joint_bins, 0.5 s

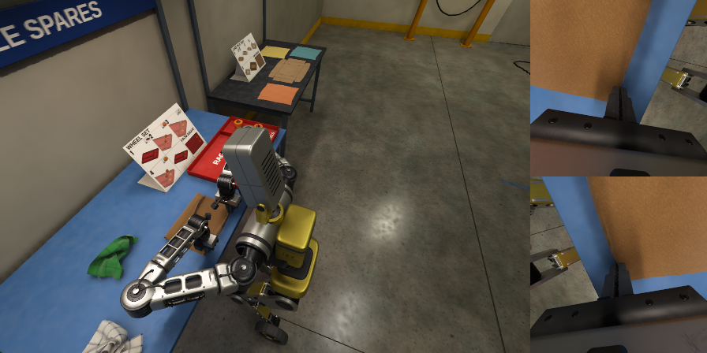R joints 100 37 -98 135 -86 83 8, 278 -98 13, 0 0 -100, 100 0 0, 3. L joints 101 42 -99 138 -86 83 5, 278 120 13, 1 0 -100, -100 -1 -1, 2. Torso joints 311. Base. Camera -131 475 1005, 25 -63 -74, -93 -37 0

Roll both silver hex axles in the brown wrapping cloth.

135 131 136 119 141 135 117 0 135 129 136 117 143 135 115 0 128 128 128 128
